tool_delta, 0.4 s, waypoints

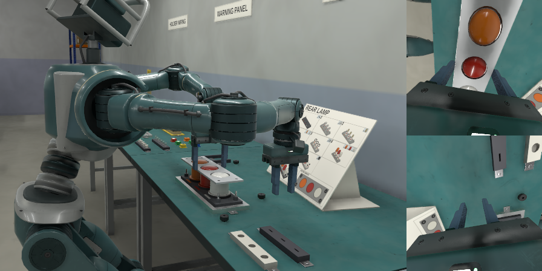R 217 332 1011, 0 100 0, -93 0 -37, 36. L 27 326 1214, 0 100 0, 93 0 38, 85. Base. Camera 419, 0 19 98, 100 -2 0

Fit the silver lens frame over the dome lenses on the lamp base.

R500500500500500500500 L500500526500500500495 B500500500
